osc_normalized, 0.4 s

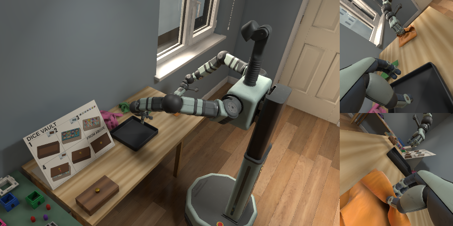R 530 -93 43, 1 33 -94, 8 94 33, 1, tips 14 33 103, 18 46 105, 4 46 105, -10 40 102. L 517 287 143, 3 -8 -100, -35 93 -8, 44, tips 13 -11 104, 20 -68 105, 5 -68 105, -9 -34 55. Base. Camera -263 1276 1194, 41 -67 -62, -82 -57 8

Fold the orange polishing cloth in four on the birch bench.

[-0.002, -0.047, -0.038, 0.039, -0.011, -0.008, 1.00, 0.000, 0.000, 0.000, 0.000, 0.000, 0.000, 0.000, 0.000, 0.000, 0.000, 0.000, 0.000, 0.000, -0.002, 0.001, 0.000, 0.000, 0.000, -0.10, 0.000, 0.000, 0.000, 0.000, 0.000, 0.000, 0.000, 0.000, 0.000, 0.000, 0.000, 0.000, 0.000, 0.000, 0.000]
